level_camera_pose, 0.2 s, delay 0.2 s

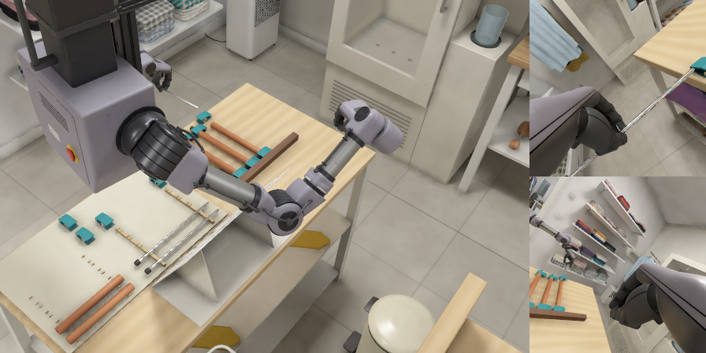R 270 1087 1239, -18 87 46, -31 -50 81, 0, tips 13 40 124, 21 50 125, 5 49 125, -12 41 60, -27 39 55. L -309 1384 1744, -2 100 2, -66 0 -75, 2, tips 15 -36 124, 21 -55 125, 5 -53 125, -12 -43 56, -28 -40 51. Base. Camera 2231, 4 73 69, 100 -5 0
R567772560482587546469450581000t500500500i500500500m500500500r500500500l500500500 L423846686498600502434500425002t500500500i500500500m500500500r500500500l500500500 B500500500

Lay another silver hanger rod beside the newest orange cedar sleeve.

R567772559482587546469450581000t500503499i500498499m500499499 L424853685498600502434500425000t502482493i499508497m500511494
